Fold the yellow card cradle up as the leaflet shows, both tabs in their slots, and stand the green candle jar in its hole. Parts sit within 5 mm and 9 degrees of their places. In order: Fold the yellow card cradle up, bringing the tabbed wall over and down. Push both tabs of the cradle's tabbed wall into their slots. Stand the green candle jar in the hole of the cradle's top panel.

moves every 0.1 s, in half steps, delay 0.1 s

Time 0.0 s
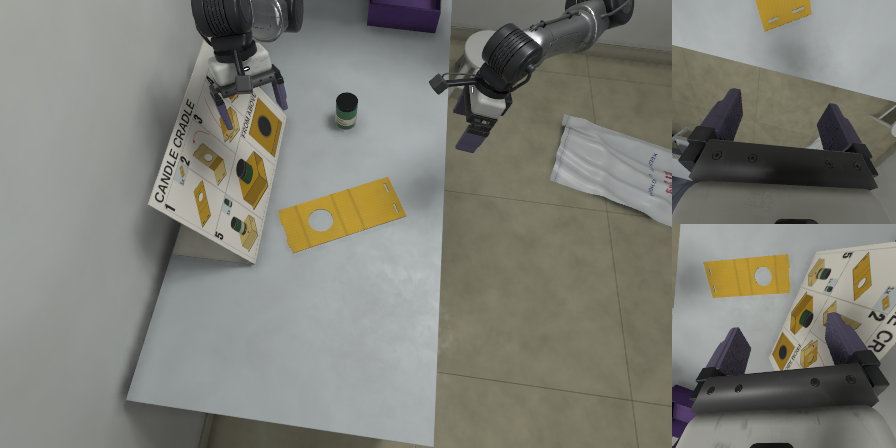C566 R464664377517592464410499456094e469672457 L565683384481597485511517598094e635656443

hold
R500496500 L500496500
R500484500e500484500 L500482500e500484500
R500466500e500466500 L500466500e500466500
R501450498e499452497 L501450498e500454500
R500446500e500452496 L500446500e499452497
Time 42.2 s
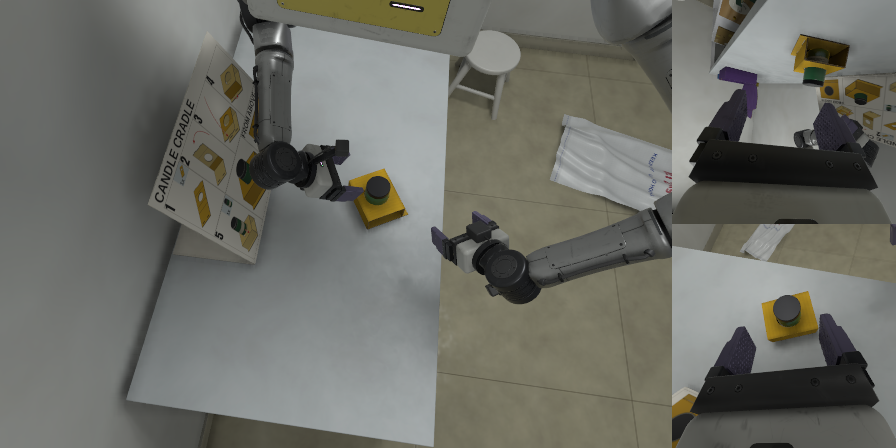C566 R509699367578557524529500404080e468650434 L562704340469557576407500463083e631619318

hold
hold
hold
hold
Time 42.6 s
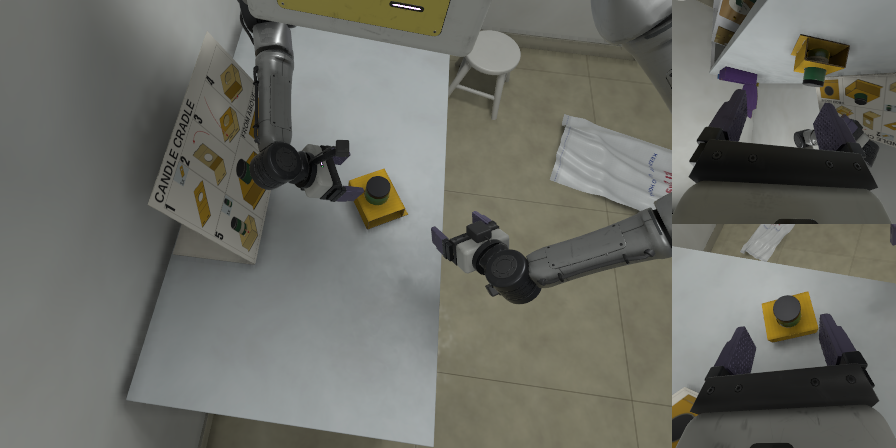C566 R509699367578557524529500404080e468651434 L562704340469557576407500463083e631619318

hold
hold
hold
hold
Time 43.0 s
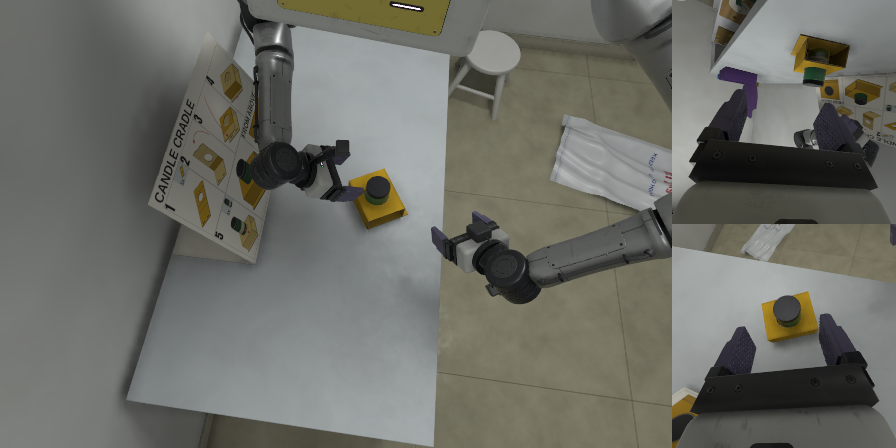C566 R509699367578557524529500404080e468651434 L562704340469557576407500463083e631619318

done
